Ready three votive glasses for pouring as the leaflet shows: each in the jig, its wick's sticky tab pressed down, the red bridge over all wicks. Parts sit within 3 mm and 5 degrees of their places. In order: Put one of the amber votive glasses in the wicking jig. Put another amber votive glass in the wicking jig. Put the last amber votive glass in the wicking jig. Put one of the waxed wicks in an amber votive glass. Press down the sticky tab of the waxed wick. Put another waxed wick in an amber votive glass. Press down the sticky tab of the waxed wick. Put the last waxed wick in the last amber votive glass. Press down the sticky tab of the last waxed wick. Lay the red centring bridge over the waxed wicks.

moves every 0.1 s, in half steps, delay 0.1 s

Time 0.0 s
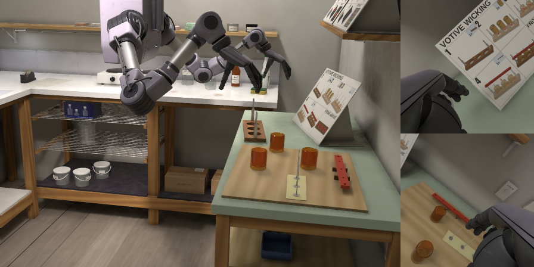C517 R532571616500600500598500483096t515488623i526605624m505606625r484606622l460602603e451580610 L594593813500600500401500517096t515512623i526395624m505394625r484394622l460398603e504590818

hold
R500498500
R500490500e500490500 L500502500e496496500
R500482500e500482500 Le492488500
R500474500e498474500 Le488484498
R500470500e498468500 Le486480498
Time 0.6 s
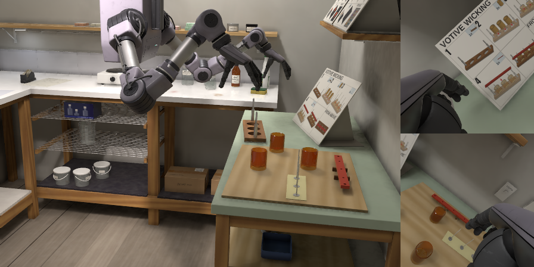C517 R532569616500600500598500483096t515488623i526605624m505606625r484606622l460602603e451578610 L594593813500600500401500517096t515512623i526395624m505394625r484394622l460398603e503588818

R500466500e500464500 Le484476498
R500464500e500462500 Le484476498
R500464500e500464500 Le486476496
R500466500e500466500 L500500500e488478496
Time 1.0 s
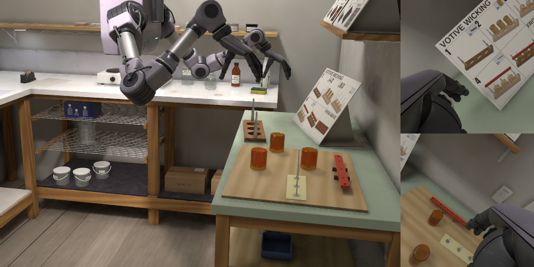C517 R532561616500600500598500483096t515488623i526605624m505606625r484606622l460602603e451571610 L594593813500600500401500517096t515512623i526395624m505394625r484394622l460398603e500584818

R500472500e500472500 Le490480498
R500482500e500480500 Le492486498
R500488500e500488500
hold
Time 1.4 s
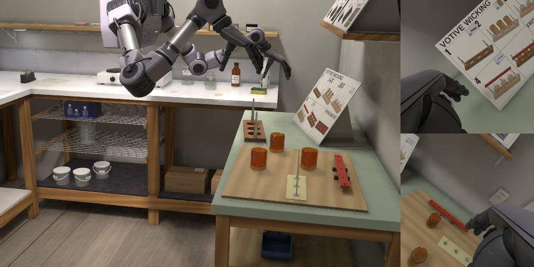C517 R532555616500600500598500483096t515488623i526605624m505606625r484606622l460602603e451565610 L594593813500600500401500517096t515512623i526395624m505394625r484394622l460398603e498579817

hold
R500500500 L500498500
hold
hold
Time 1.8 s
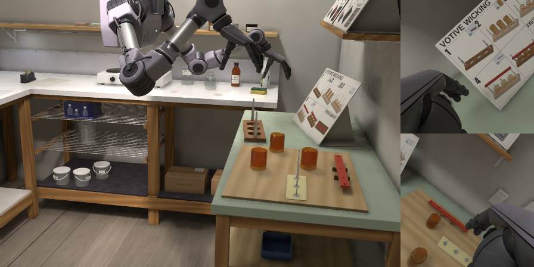C517 R532555616500600500598500483096t515488623i526605624m505606625r484606622l460602603e451564610 L594593813500600500401500517096t515512623i526395624m505394625r484394622l460398603e498579817

L500502488500502500500
L498504472500506500500
L497506452500510500500
L497510438500512500500
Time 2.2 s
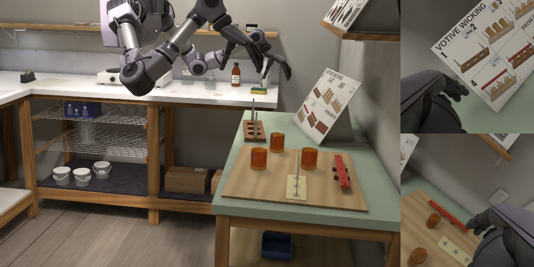C517 R532555616500600500598500483096t515488623i526605624m505606625r484606622l460602603e451564610 L594593809500600500402500520096t515512623i526395624m505394625r484394622l460398603e498580815

L497512422500514500500
L497514408500518500500
L497514404500518500500
L497514406500518500500
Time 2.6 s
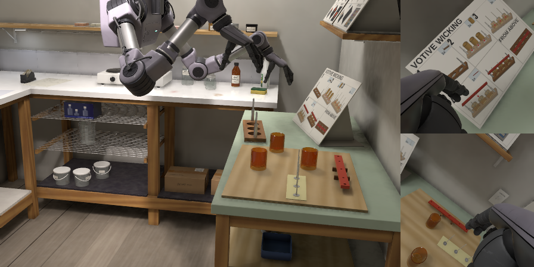C517 R532555616500600500598500483096t515488623i526605624m505606625r484606622l460602603e451564610 L594596791500600500405500531096t515512623i526395624m505394625r484394622l460398603e499583802

L497514406500518500500
L497514410500518500500
L497512418500516502500
L497510432500514500500
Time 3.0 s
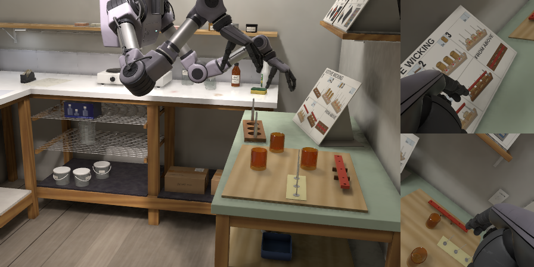C517 R532555616500600500598500483096t515488623i526605624m505606625r484606622l460602603e451564610 L593599772500600501410500544096t515512623i526395624m505394625r484394622l460398603e499585785

L497506450498510500500
L498504468498506500500
L500502484
hold
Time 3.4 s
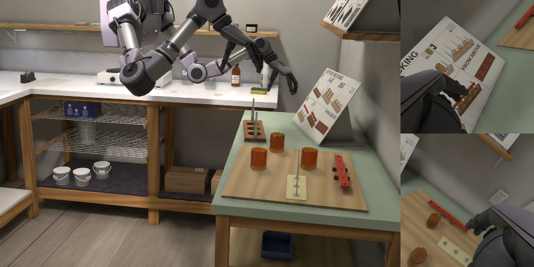C517 R532555616500600500598500483096t515488623i526605624m505606625r484606622l460602603e451564610 L592600762500600500413500550096t515512623i526395624m505394625r484394622l460398603e499584776

hold
hold
B500497496
B499489484
B497478466
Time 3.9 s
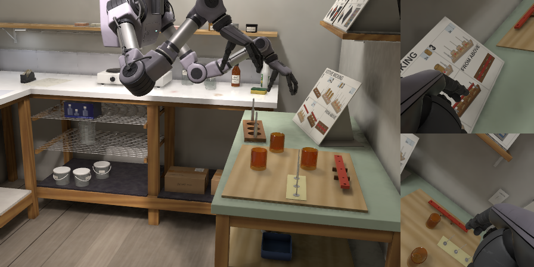C517 R532555616500600500598500482096t515488623i526605624m505606625r484606622l460602603e451564610 L593600761500600500413500550096t515512623i526395624m505394625r484394622l460398603e499584774

B495467451
B493460440
B493456435
B493456434
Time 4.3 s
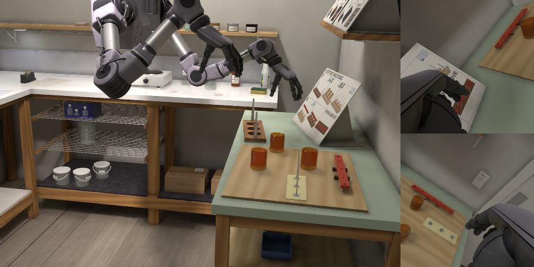C517 R511555591500600500595500469096t515488623i526605624m505606625r484606622l460602603e429564596 L590600727500600500421500561096t515512623i526395624m505394625r484394622l460398603e499584753

B494460440
B495468450
B496478466
B498489483
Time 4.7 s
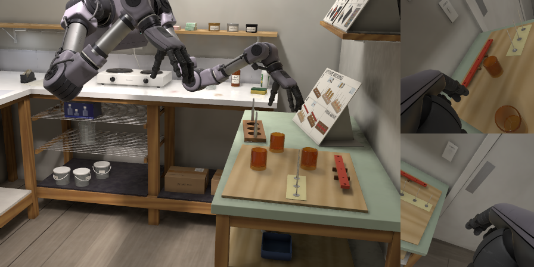C517 R477555562500600500588500453096t515488623i526605624m505606625r484606622l460602603e398564582 L580601681500600500433500574096t515512623i526395624m505394625r484394622l460398603e495584723

hold
hold
hold
hold
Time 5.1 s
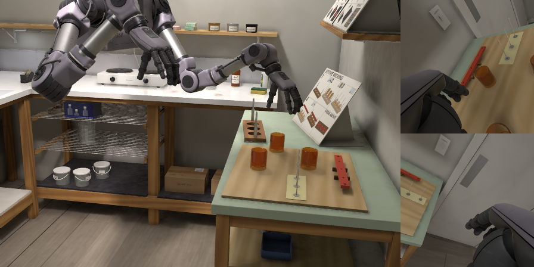C517 R472555559500600500587500450096t515488623i526605624m505606625r484606622l460602603e393564580 L578600675500600500435500576096t515512623i526395624m505394625r484394622l460398603e494584719

hold
hold
L500514500t500498501i500502501m500502500r500502500l500502501
L498528498t500495501i499505501m500506500r501506500l501504502
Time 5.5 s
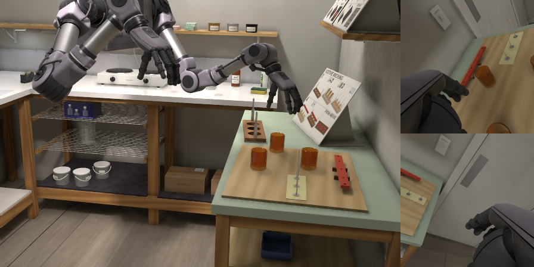C517 R472555559500600500587500450096t515488623i526605624m505606625r484606622l460602603e393564580 L578600674500600500435500576096t515512623i526395624m505394625r484394622l460398603e494584719

L496548496t500491501i499509501m500509500r501509500l501506503
L498560496i499510500m500511500r501510500l501507503
L498572496t500494500i500504500m500505500r500505500l501506503
L498572496t500495500i500504500m500505500r500505500l501505502
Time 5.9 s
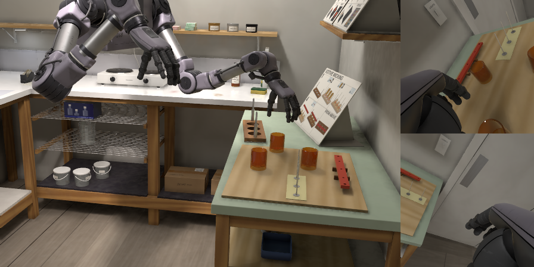C517 R472555558500600500587500450096t515488623i526605624m505606625r484606622l460602603e393564580 L577610674500600500435500576085t515504624i525404626m505403625r485403622l462404606e492586720

L498568498i500501500m500501500l500501500
L498560500t500491501i500506500m500503500r500503500l500501501
L500546500t500498500i500501500
L500532500t500495500i500501500
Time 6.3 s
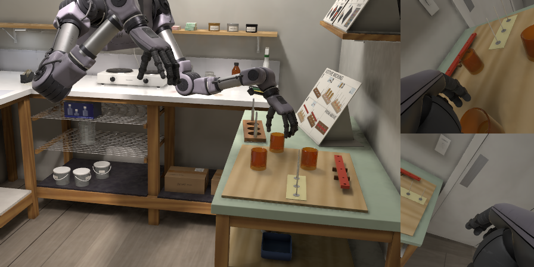C517 R472555559500600500587500450096t515488623i526605624m505606625r484606622l460602603e393564580 L577625673500600500435500576076t515498624i525408626m505407625r485407622l462408608e489588722

L500518500t500503500i500499500l500501501
hold
hold
Lt500499500i500501500m500502500r500502500l500501500
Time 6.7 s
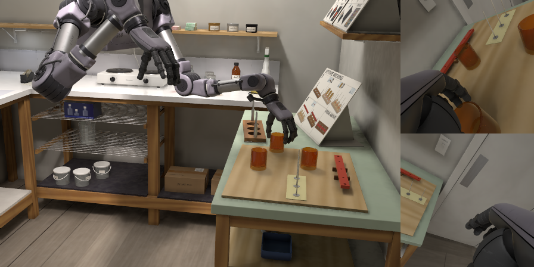C517 R472555559500600500587500450096t515488623i526605624m505606625r484606622l460602603e393564580 L577629673500600500435500576074t515497625i525409626m505408625r485408622l463409608e488588722

Lt500495500i500504500m500505500r500505500l501503501
Lt500491500i499508500m500508500r501508500l501505500
Lt500490500i499510500m500510500r501510500l501507500
Lt500490500i499511500m500511500r501511500l502508499
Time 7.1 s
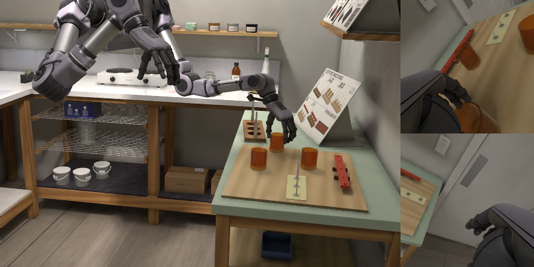C517 R472555559500600500587500450096t515488623i526605624m505606625r484606622l460602603e393564580 L577629673500600500435500576066t515494625i524413626m505413625r486412622l464414610e488588722

Lt500491500i499510500m500507500r501506500
Lt500503500i500505500m500505500r500505500l500500499
Lt500498500i500501500m500501500r500504500l500502500
Lt501490498i500504499m500501499l501503500
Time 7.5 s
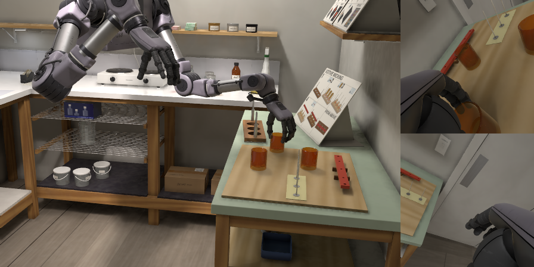C517 R472555558500600500587500450096t515488623i526605624m505606625r484606622l460602603e393564580 L577629673500600500435500576051t515488625i523422626m505421626r486422622l465422609e488588722

Lt501481497i500506499m500502499
Li500507499m500503499
Lt501483498i499511499m500508499r500502500l500502500
Li499512499r500503500l501503500
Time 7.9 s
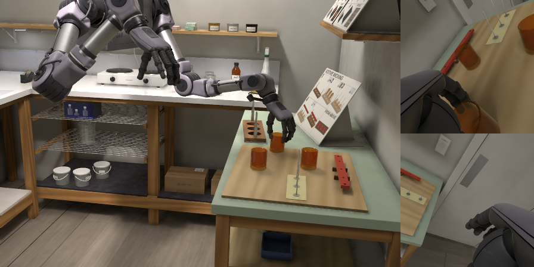C517 R472555559500600500587500450096t515488623i526605624m505606625r484606622l460602603e393564580 L577629673500600500435500576049t515485624i523421626m505420625r487425622l466425609e488588722

Li499512498
Lr500502500
hold
hold
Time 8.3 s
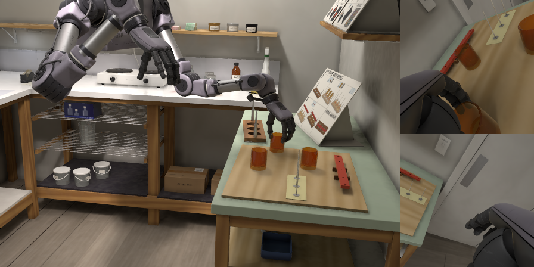C517 R472555559500600500587500450096t515488623i526605624m505606625r484606622l460602603e393564580 L577629673500600500435500576049t515486624i523423625m505422625r487429622l467428609e488588722

hold
L502498502
hold
hold
hold
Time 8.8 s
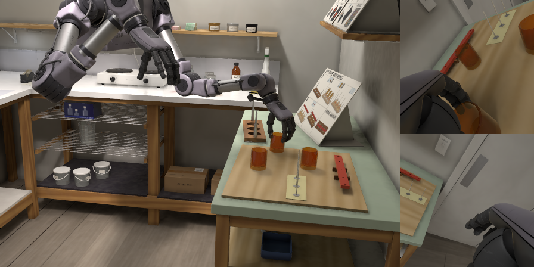C517 R472555559500600500587500450096t515488623i526605624m505606625r484606622l460602603e393564580 L577629673500600500435500576049t515486625i523423625m505422625r487429622l467428609e488588722

L500484500
L500466500t503482497i499510499
L500442500
L500424498
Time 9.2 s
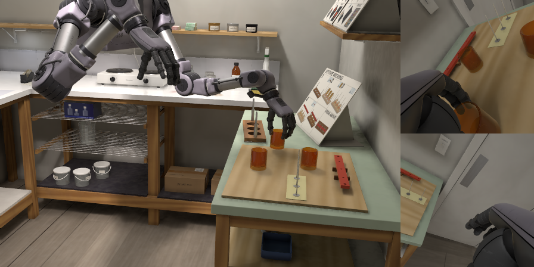C517 R472555559500600500587500450096t515488623i526605624m505606625r484606622l460602603e393564580 L577624673500600500435500576049t515486624i523422625m505422625r487429622l467428609e489588722

L500406498
L500398502
L490404520500498502500
L478416540500494500500
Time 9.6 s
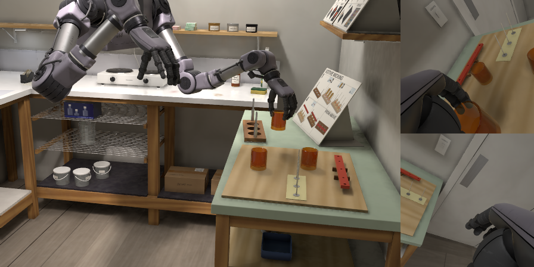C517 R472555558500600500587500450096t515488623i526605624m505606625r484606622l460602603e393564580 L577604674500600500435501576049t516486624i523422626m505422626r487429622l467428609e492586720

L465446564502490500500
L457476584502486502500
L455494596500484502500
L461498600500484502500
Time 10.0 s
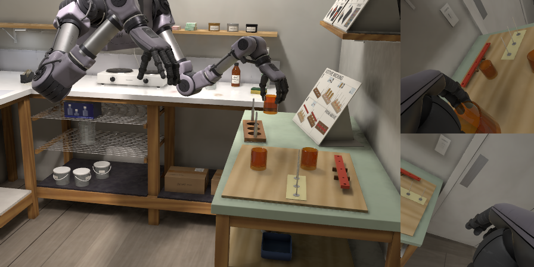C517 R472555558500600500587500450096t515488623i526605624m505606625r484606622l460602603e393564580 L569594689501600500429501570049t516486624i523422626m505422626r487429622l467428609e490589727

L469500602500484502500t500483497
L477502602500484502500
L483502594500486502500
L487500580500488502500
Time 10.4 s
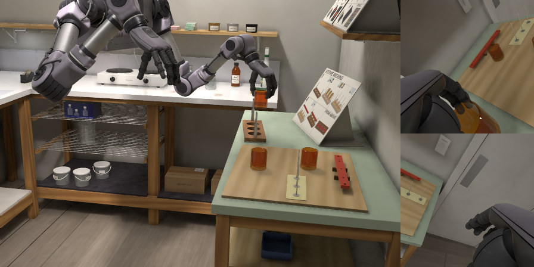C517 R472555559500600500587500450096t515488623i526605624m505606625r484606622l460602603e393564580 L563594711501600500421500561049t515486624i523422626m505422626r487429622l467428609e486593753

L493498558500492502500
L496498540500494500500
L498500520
hold
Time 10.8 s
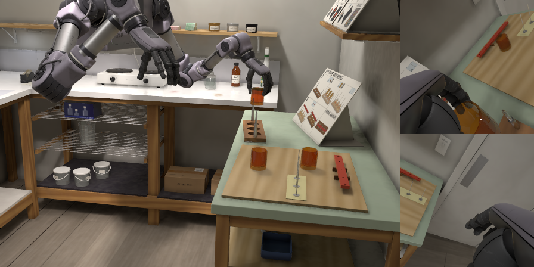C517 R472555559500600500587500450096t515488623i526605624m505606625r484606622l460602603e393564580 L561594722500600500417500556049t514486624i523422626m505422626r487429622l467428609e485588777

Lt503483497
hold
L500502500
L500512500
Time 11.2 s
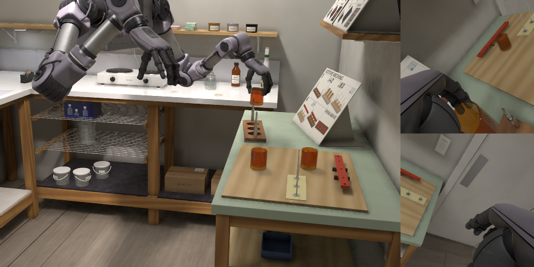C517 R472555559500600500587500450096t515488623i526605624m505606625r484606622l460602603e393564580 L561594722500600500417500556049t515486624i523422626m505422626r487429622l467428609e485587779

L500526502
L498546502
L498562502500498500500
L498576500
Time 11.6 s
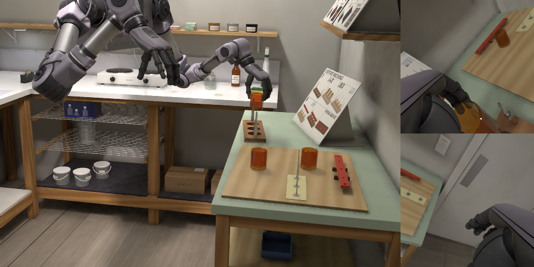C517 R472555559500600500587500450096t515488623i526605624m505606625r484606622l460602603e393564580 L561602723500600500417500556049t516486624i523422626m505422626r487429622l467428609e482589778

L500580500
L498576500
L498568500
L500550500
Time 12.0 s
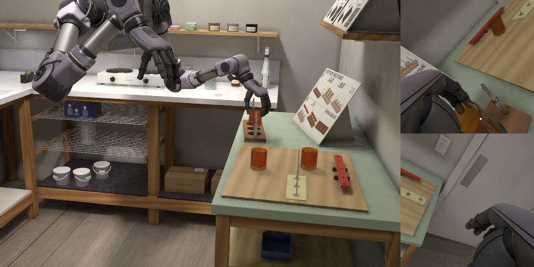C517 R472555559500600500587500450096t515488623i526605624m505606625r484606622l460602603e393564580 L560619723500600500417500556049t516486624i523422626m505422626r487429622l467428609e473593775

L502534500
L500516500
hold
hold
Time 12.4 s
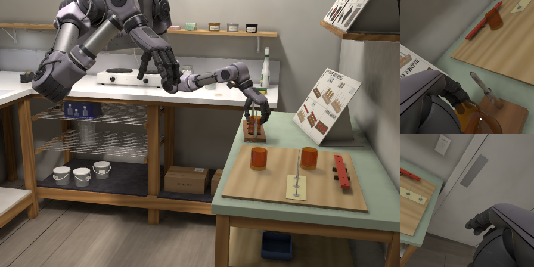C517 R472555559500600500587500450096t515488623i526605624m505606625r484606622l460602603e393564580 L561625723500600500417500556049t516486624i523422626m505422626r487429622l467428609e470594773

hold
L500500500t501483498m500507498
L500502500
L502504500
L502506500
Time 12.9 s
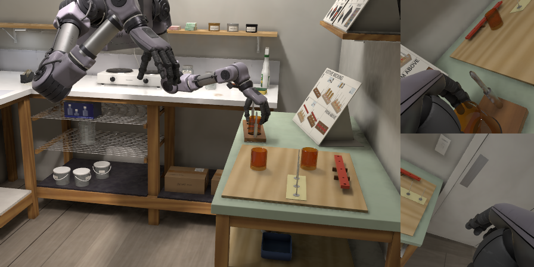C517 R472555559500600500587500450096t515488623i526605624m505606625r484606622l460602603e393564580 L561625723500600500417500555049t515486624i523422626m505422625r487429622l467428609e470594773

L500506498
L500508500
L500512500
L500516500
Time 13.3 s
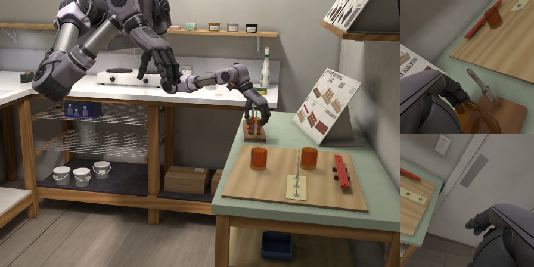C517 R472555558500600500587500450096t515488623i526605624m505606625r484606622l460602603e393564580 L561627723500600500417500555049t515486624i523422626m505422625r487429622l467428609e470595772

L498518500
L500512500
L500506500
hold
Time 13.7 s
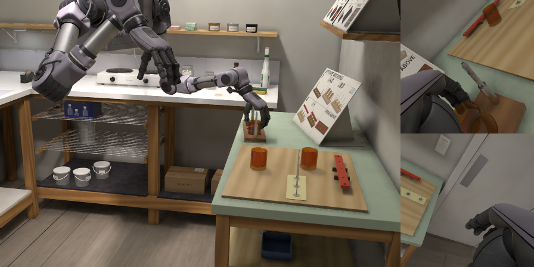C517 R472555559500600500587500450096t515488623i526605624m505606625r484606622l460602603e393564580 L561630723500600500417500555049t515486624i523422626m505422625r487429622l467428609e469595771

L500500500
hold
Lt501487499i500508499m500505499
Lt500496500i500503500m500502500
Lt500501500i500499500m500499500
Lr500499500l500499500
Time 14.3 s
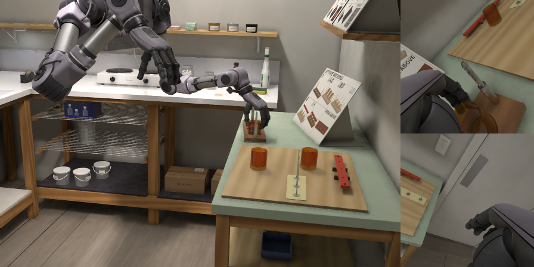C517 R472555559500600500587500450096t515488623i526605624m505606625r484606622l460602603e393564580 L561630723500600500417500555052t515488625i523421626m505421625r487429622l467428609e469595771

Li500499500m500499500r500498500l500498500
Lt500501500i500499500m500499500
Lt500502500i500497500m500497500r500496500l499496500
Lt500506500i501493500m500493500r499492500l498493500
Lt500508500i501491500m500491500r499487500l497486500
Lt500509500i501490500m500490500r499485500l497488500
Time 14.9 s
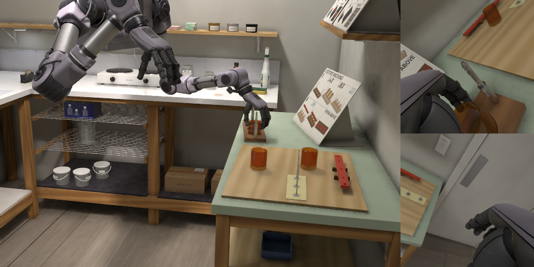C517 R472555559500600500587500450096t515488623i526605624m505606625r484606622l460602603e393564580 L561630723500600500417500555061t515492624i524416626m505416625r486422622l465421609e469595771

Lt500505500m500494500r499488500
Ll499496499
L500498500
L500488500
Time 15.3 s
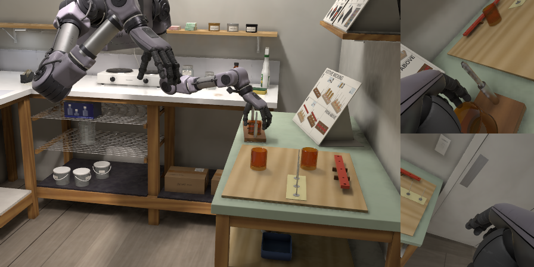C517 R472555559500600500587500450096t515488623i526605624m505606625r484606622l460602603e393564580 L561630723500600500417500555075t515498624i525408626m505408625r485408622l463410609e469595771

L500474500
L500456500
L500440500
L502426500500494500500
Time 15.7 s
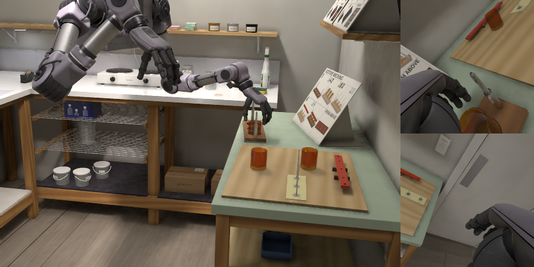C517 R472555559500600500587500450096t515488623i526605624m505606625r484606622l460602603e393564580 L560623722500600500417500555075t515498624i525408626m505408625r485408622l463409608e470595772

L502418500500488500500
L500428500500482502500
L500446500502480502500
L500464498500484500500
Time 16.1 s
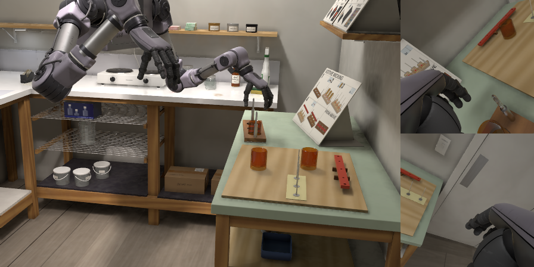C517 R472555559500600500587500450096t515488623i526605624m505606625r484606622l460602603e393564580 L561607723500600500411500546075t515498624i525408626m505408625r485408622l463409608e475593773

L500480500500490500500
hold
L500498498
hold
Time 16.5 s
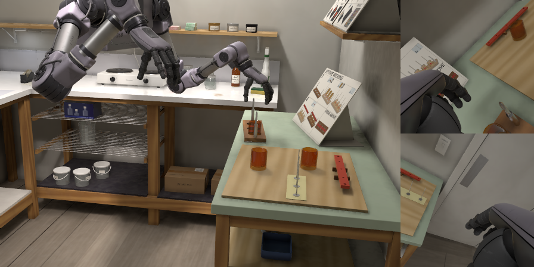C517 R472555559500600500587500450096t515488623i526605624m505606625r484606622l460602603e393564580 L561603723500600500409500541075t515498624i525408626m505408625r485408622l463409608e477594770

hold
hold
B504494495
L500500500500498500500 B510484487
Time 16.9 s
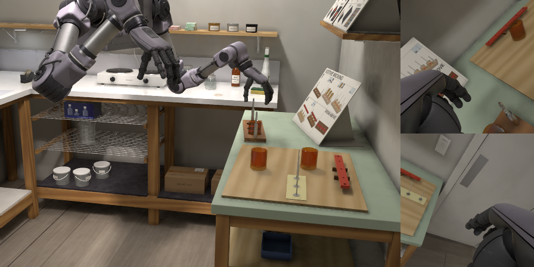C517 R471555558500600500587500450096t515488623i526605624m505606625r484606622l460602603e393564580 L561603722500600500409500541075t515498624i525408626m505408625r485408622l463409608e477594769

B516472477
B522461469
B527452462
B529448459
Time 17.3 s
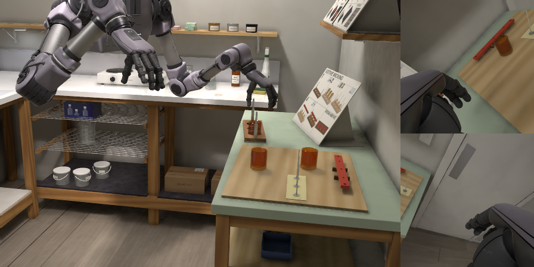C517 R460555539500600500582500443096t515488623i526605624m505606625r484606622l460602603e385564569 L561603696500600500412500547075t515498624i525408626m505408625r485408622l463409608e481594752

B529446457
B529448457
B527451460
B524458466
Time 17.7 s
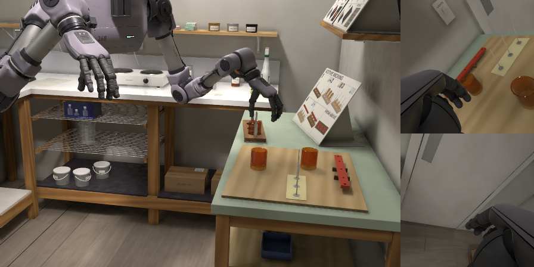C517 R437555508500600500574500433096t515488623i526605624m505606625r484606622l460602603e367564548 L558604650500600500419500558075t515498624i525408626m505408625r485408622l463409608e485594717

B519466473
B513477481
B506489491
hold
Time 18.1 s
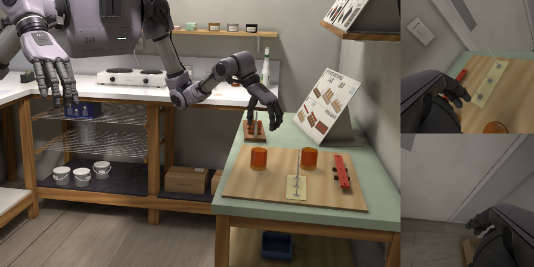C517 R422555491500600500569500428096t515488623i526605624m505606625r484606622l460602603e353564535 L553604624500600500423500564075t515498624i525408626m505408625r485408622l463409608e486594693

hold
hold
hold
hold
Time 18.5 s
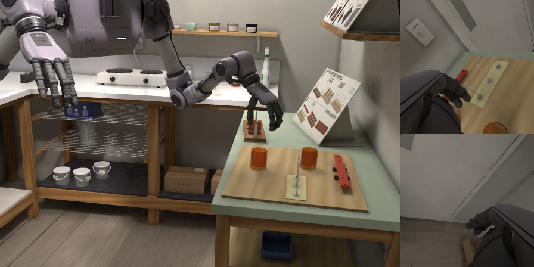C517 R422555492500600500569500428096t515488623i526605624m505606625r484606622l460602603e353564535 L553603625500600500423500564075t515498624i525408626m505408625r485408622l463409608e486594693

hold
L500512500
L498526500
L498542498
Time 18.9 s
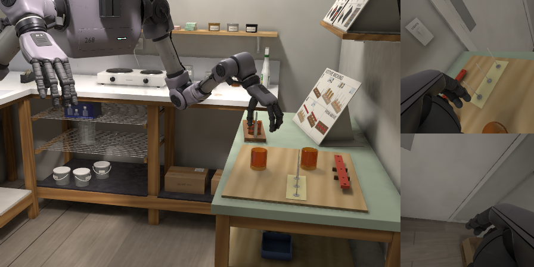C517 R422555492500600500569500428096t515488623i526605624m505606625r484606622l460602603e353564535 L553605625500600500423500564075t515498624i525408626m505408625r485408622l463409608e485594693

L498554498
L498562498
L498564500
L498560498
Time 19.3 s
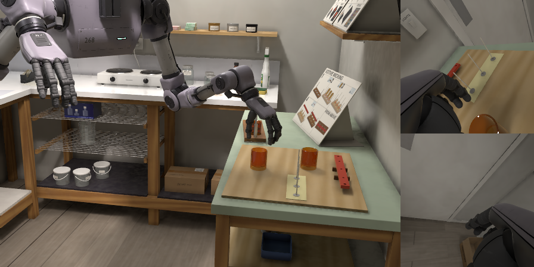C517 R422555492500600500569500428096t515488623i526605624m505606625r484606622l460602603e353564535 L553617624500600500423500564075t515498624i525408626m505408625r485408622l463409608e480596692

L500556500
L500542500
L500528500
L500514500
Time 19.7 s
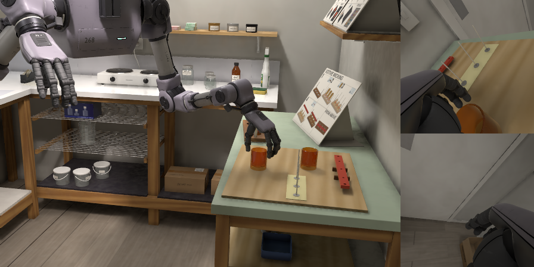C517 R422555492500600500569500428096t515488623i526605624m505606625r484606622l460602603e353564535 L553628624500600500423500564075t515498624i525408626m505408625r485408622l463409608e475597692

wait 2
Lt500498500m500502500r500501500l500502501
Lt500495500i500503500m500505500r500505500l501505501
Lt500492500i499507500m500508500r501508500l502508501
Lt500490500i499510500m500510500r501510500l502509500
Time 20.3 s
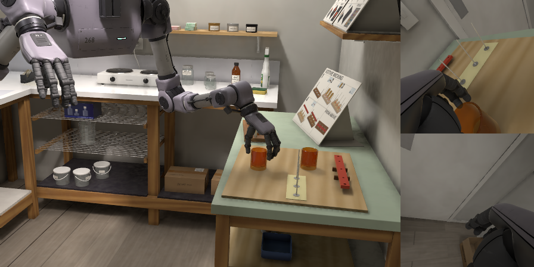C517 R422555492500600500569500428096t515488623i526605624m505606625r484606622l460602603e353564535 L553629624500600500423500564072t515497624i525408626m505410625r485409622l463411609e474597692

Lt500489500i499510500m500511500r501511500l502509500
Lt500490500i499510500m500505500r501506500l501504500
Lt500502500i500504500m500505500r500505500l501504500
Lt500502500i500501500m500501500r500504500l501503500
